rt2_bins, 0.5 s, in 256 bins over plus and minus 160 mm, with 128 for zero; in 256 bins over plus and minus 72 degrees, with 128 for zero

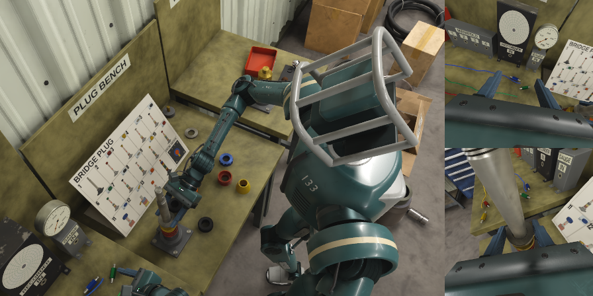R 495 -47 163, 58 64 -51, 75 -67 1, 54. L 602 194 279, 80 -37 -46, -42 -91 1, 69. Base. Camera 324 502 1299, -1 -58 -81, -100 3 -1

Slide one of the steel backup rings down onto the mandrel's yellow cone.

0 127 128 115 128 128 128 141 128 128 128 128 128 128 94 128 128 128
